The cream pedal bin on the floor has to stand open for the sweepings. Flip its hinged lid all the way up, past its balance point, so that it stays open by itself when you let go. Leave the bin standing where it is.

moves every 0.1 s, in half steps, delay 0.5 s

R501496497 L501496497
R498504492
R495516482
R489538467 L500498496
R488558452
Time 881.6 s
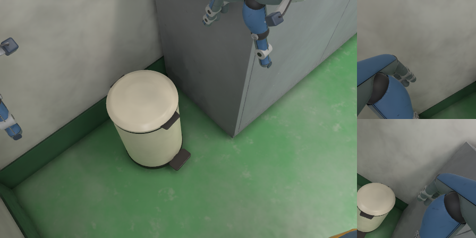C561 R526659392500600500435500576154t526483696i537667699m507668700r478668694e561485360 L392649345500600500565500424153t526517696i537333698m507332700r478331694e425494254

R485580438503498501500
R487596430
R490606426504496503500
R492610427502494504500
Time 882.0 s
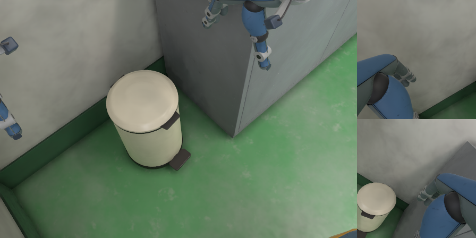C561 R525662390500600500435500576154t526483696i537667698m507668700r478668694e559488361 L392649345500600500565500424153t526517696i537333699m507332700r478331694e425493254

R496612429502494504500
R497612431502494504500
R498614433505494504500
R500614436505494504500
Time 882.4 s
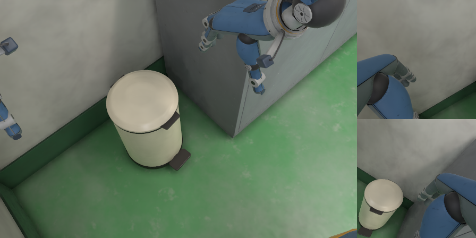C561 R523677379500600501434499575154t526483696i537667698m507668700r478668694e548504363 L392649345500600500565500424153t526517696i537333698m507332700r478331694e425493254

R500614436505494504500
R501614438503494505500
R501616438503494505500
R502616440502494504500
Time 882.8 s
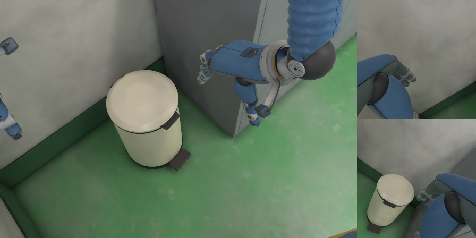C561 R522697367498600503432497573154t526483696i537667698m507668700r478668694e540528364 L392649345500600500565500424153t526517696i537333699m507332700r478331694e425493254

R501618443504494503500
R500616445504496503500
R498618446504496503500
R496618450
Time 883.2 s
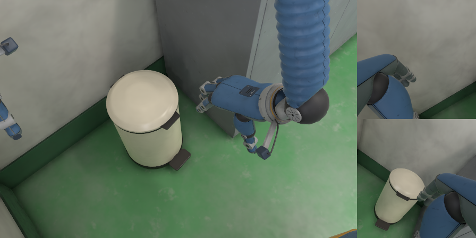C561 R521715358495600505430493571154t526483696i537667698m507668700r478668694e537547363 L392649345500600500565500424153t526517696i537333698m507332700r478331694e425493254

R492614456504498503500
R491606466
R489588479
R486566491
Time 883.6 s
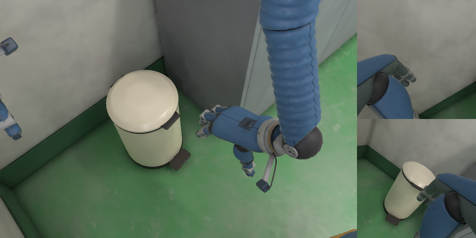C561 R521739348493600506427491568154t526483696i537667698m507668700r478668694e537576355 L392649345500600500565500424153t526517696i537333699m507332700r478331694e425493254

R489538501
R493514504
hold
hold
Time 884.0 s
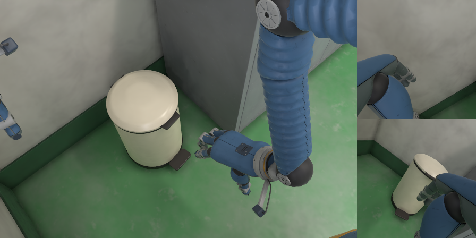C561 R520759341492599507427490567154t526483696i537667698m507668700r478668694e539595346 L392649345500600500565500424153t526517696i537333699m507332700r478331694e425494254

hold
hold
R500496500
R500494500
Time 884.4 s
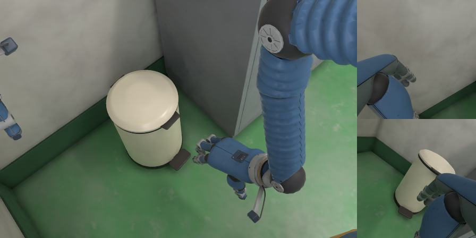C561 R518764341492599507427489567154t526483696i537667698m507668700r478668694e540600344 L392649345500600500565500424153t526517696i537333699m507332700r478331694e425493254

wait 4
Rt511506502i500505498m500501500
Rt559542501i503523489m500514498r499506498
Rt592589480i506545473m500536493r498519493
Rt582629447i509554461m501555481r494546477
Rt518638425i507540469m501558468r494546474
Rt473600441i504520482m501532478r494538472
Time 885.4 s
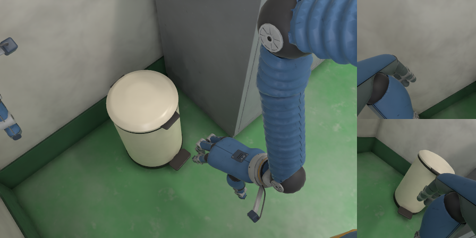C561 R518764341492599508427489567154t527483696i537667698m507668700r478668694e540599344 L392649345500600500565500424153t526517696i537333699m507332700r478331694e425493254

Ri501508491m500516485r497520481
Rt482514493i500501498m500508491
Rt492505498
R493500504t496502499i501507491m500504496
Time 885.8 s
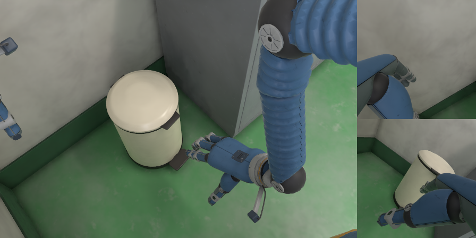C561 R518764341492599508427489568098t630589664i544712672m507715687r474702680e540600344 L392649345500600500565500424153t526517696i537333698m507332700r478331694e425493254

R483504514
R470510528
R462512534
R460510535497498499500
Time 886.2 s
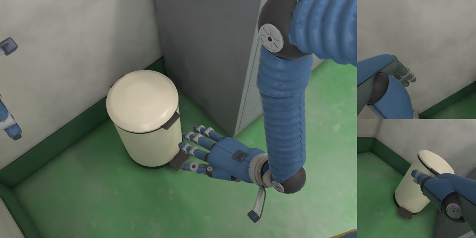C561 R518764341492599508427489567043t595663620i546721664m508742665r470730656e540599344 L392649345500600500565500424153t526517696i537333699m507332700r478331694e425493254

R463506533i500499500
R470494528i501504494
R480484518
R490472507
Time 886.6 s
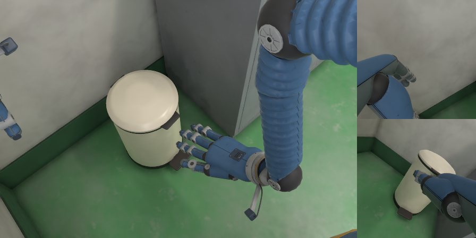C561 R515765344492599507427489567043t592665619i546724660m508745662r470731655e540600343 L392649345500600500565500424153t526517696i537333699m507332700r478331694e425493254

R498468501
R500466500
R500462500
R496452502
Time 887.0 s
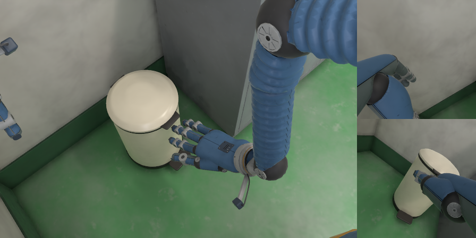C561 R509767350493600506426491567042t592665619i546722663m508745662r470731655e539598344 L392649345500600500565500424153t526517696i537333698m507332700r478331694e425493254

R493436504m500501498
R487416509m500502498
R480394518
R470380525m500503497
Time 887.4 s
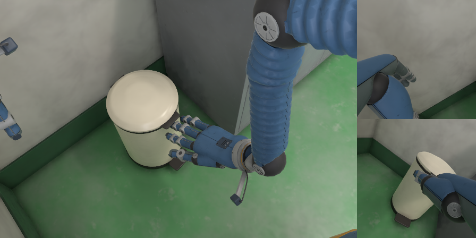C561 R508762350493600506426490567043t592665619i546724661m508744664r470731655e537593346 L392649345500600500565500424153t526517696i537333699m507332700r478331694e425493254

R463372532
R456374537499500498500m500502497
R449378541i500499500
R443382547i500505494
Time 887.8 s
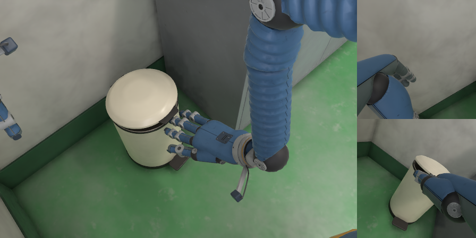C561 R507751351492599507426490567043t592665619i546724661m508744664r470731655e534582350 L392649345500600500565500424153t526517696i537333699m507332700r478331694e425493254

R435388553
R429396561
R423404567i500499500
R415414571i500499500
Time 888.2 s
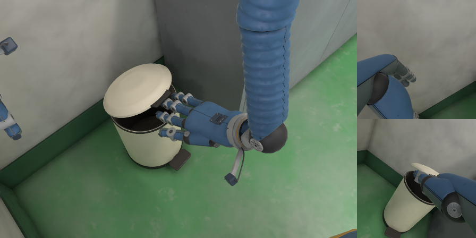C561 R501730357492599507426490567043t592665619i546724661m508745663r470731655e529560355 L392649345500600500565500424153t526517696i537333699m507332700r478331694e425493254

R413422574i500499500
R411434575i501508491
R413444574
R419458569
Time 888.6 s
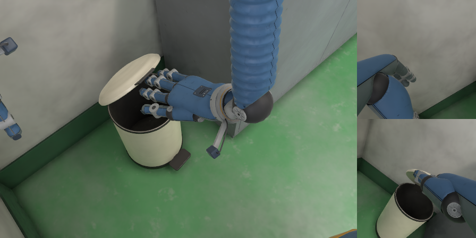C561 R490712366493600506426491567044t592665619i546726658m508745662r470731655e527540355 L392649345500600500565500424153t526517696i537333699m507332700r478331694e425493254

R429470559i500500499m500501499
R442480548i500500498
R453486539i500500499m500500501
R463492532i500499500
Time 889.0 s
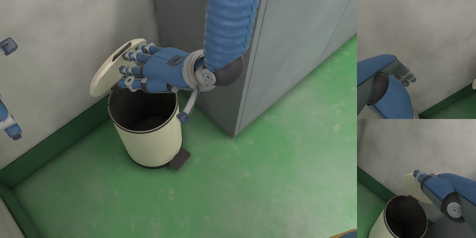C561 R475700379494600505426492567043t592665619i546724661m508745662r470731655e526529353 L392649345500600500565500424153t526517696i537333698m507332700r478331694e425493254

R469494526i501505493m500499501
R479496516m500499501
hold
hold
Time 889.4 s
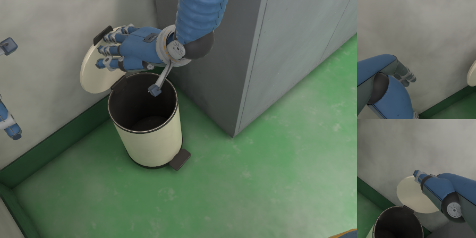C561 R463695389494600505426493567044t592665619i546724661m508746661r470731655e525528352 L392649345500600500565500424153t526517696i537333699m507332700r478331694e425493254

Ri500499500
Ri501504494
hold
hold
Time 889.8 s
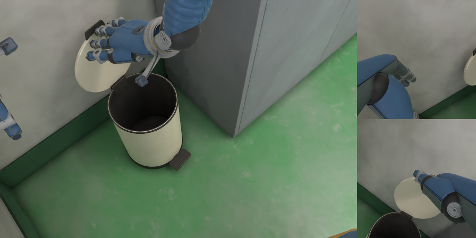C561 R457695394494600506426492567043t592665619i546724661m508745662r470731655e524530351 L392649345500600500565500424153t526517696i537333699m507332700r478331694e425493254

R502498499
hold
hold
Ri500499500
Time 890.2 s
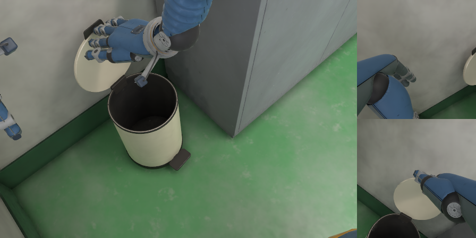C561 R457695394493600506426490567043t592665619i546722663m508745662r470731655e524530352 L392649345500600500565500424153t526517696i537333698m507332700r478331694e425493254

Ri500505494
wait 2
R514496488i500499500
R528496476i500499500
R549494455i500499500
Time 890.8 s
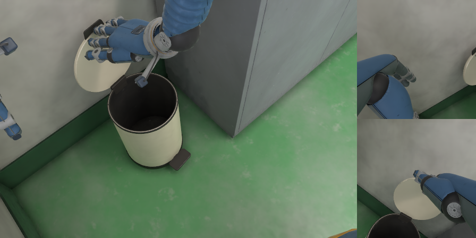C561 R457695394493600506426490567042t592665619i546722663m508745662r470731655e524530352 L392649345500600500565500424153t526517696i537333698m507332700r478331694e425493254

R563492441i501508491
R579488428
R590484417
R594480413i500500498
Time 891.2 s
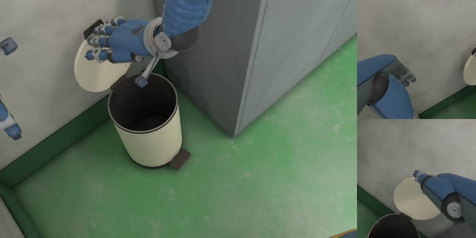C561 R458695393493600506426490567043t592665619i546723662m508745662r470731655e524529352 L392649345500600500565500424153t526517696i537333699m507332700r478331694e425493254

R594476413i500501498
R594472413i500500499
R593468416i500499500
R587464421i500499500
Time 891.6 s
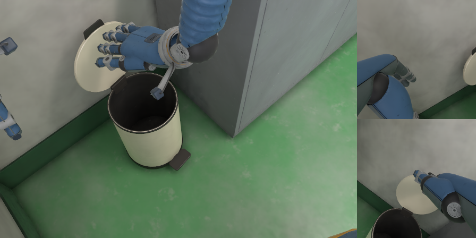C561 R467694385492599508427489567045t592665619i546726658m508745662r470731655e525526352 L392649345500600500565500424153t526517696i537333699m507332700r478331694e425493254

R577466429i501506492e515476506
R561472444
R543478458
R525488475
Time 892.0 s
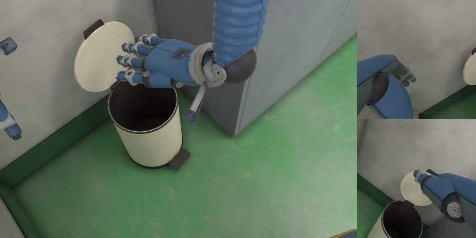C561 R485689369491599509427488567043t592665619i546724661m508745662r470731655e527520353 L392649345500600500565500424153t526517696i537333698m507332700r478331694e425493254

hold
Ri500499500
Ri500504494
hold
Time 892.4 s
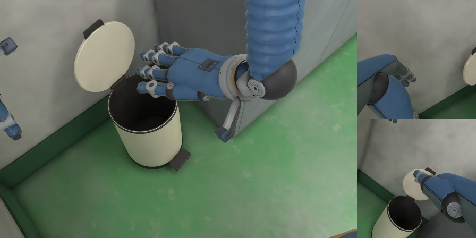C561 R498683357491599508427488567043t592665619i546724661m508745662r470731655e529517354 L392649345500600500565500424153t526517696i537333699m507332700r478331694e425493254

hold
hold
hold
hold
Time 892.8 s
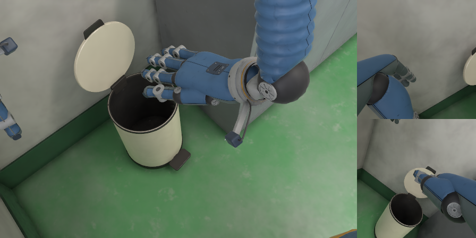C561 R500682355492599507427490567042t592665619i546722663m508745662r470731655e529516354 L392649345500600500565500424153t526517696i537333699m507332700r478331694e425493254

Ri500499500
Ri501505494
hold
Ri501507491
Ri500500499
hold
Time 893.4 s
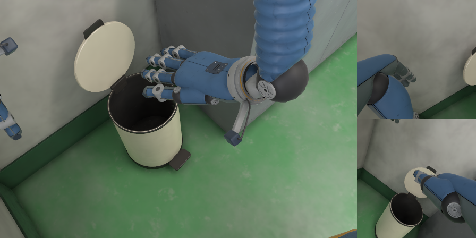C561 R500682355493600506426490567044t592665619i546724660m508745662r470731655e529515353 L392649345500600500565500424153t526517696i537333699m507332700r478331694e425493254

Ri500499500
Ri501507491
hold
hold
